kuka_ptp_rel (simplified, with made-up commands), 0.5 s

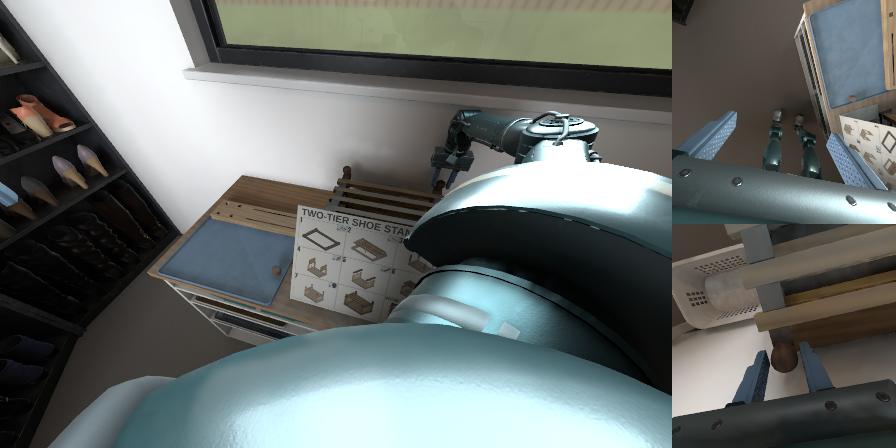R joints 55 82 -73 43 -80 75 -163, 312 -737 207, 0 0 -100, 85 53 0, 37. L joints 122 28 -108 73 117 -96 42, 526 169 496, 0 0 -100, 0 -100 0, 110. Torso joints 486. Base. Head -42 47. Camera 88 -53 674, 51 -46 -73, -67 -74 0

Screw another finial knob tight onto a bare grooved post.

R: PTP_REL {A1 -0.04, A2 0.02, A3 0.04, A4 0.03, A5 -0.01, A6 -0.01, A7 5.98}
R: GRIP(0.2)
